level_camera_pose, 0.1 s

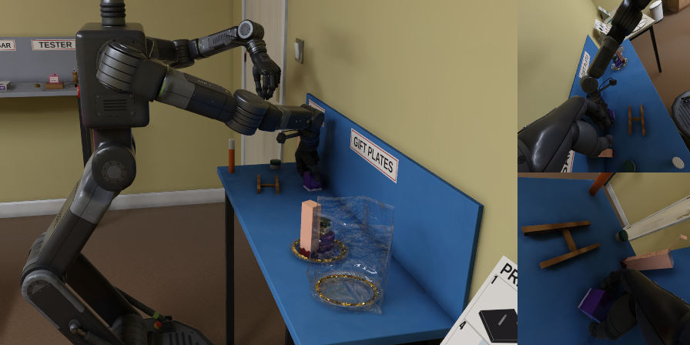R 181 608 1688, 36 92 -13, -33 26 91, 65, tips 14 7 125, 24 87 125, 6 87 126, -10 40 66, -21 39 60. L 19 365 1802, 0 100 0, -53 0 85, 14, tips 15 -32 125, 24 -62 125, 6 -61 125, -10 -40 66, -21 -39 60. Base. Camera 648, 0 33 94, 100 -1 0
R545652672536592487467526591065t500500500i500500500m500500500r500500500l500500500 L505591700500600500447500585014t500500500i500500500m500500500r500500500l500500500 B500500500

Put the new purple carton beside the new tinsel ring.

R545652672536592487467526591057t501505500i500495500m500495500 L505591700500600500447500585015
